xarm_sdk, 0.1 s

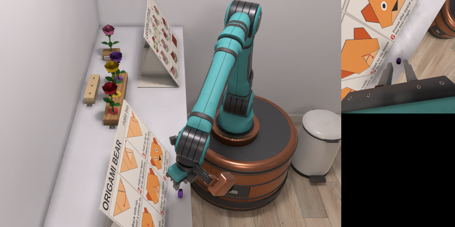R 682 393 74, 2 -19 -98, -99 -14 0, 29. Base. Camera 1110 989 1048, -40 -62 -67, -84 55 0
arm.set_servo_cartesian([681.5, 392.9, 74.1, 179.8, -10.8, -81.7])
arm.set_gripper_position(228)
base.move(0.0, 0.0, 0.0)

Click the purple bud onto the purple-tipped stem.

arm.set_servo_cartesian([683.0, 397.3, 72.8, 180.1, -10.5, -81.7])
arm.set_gripper_position(224)
base.move(0.0, -0.1, 0.0)
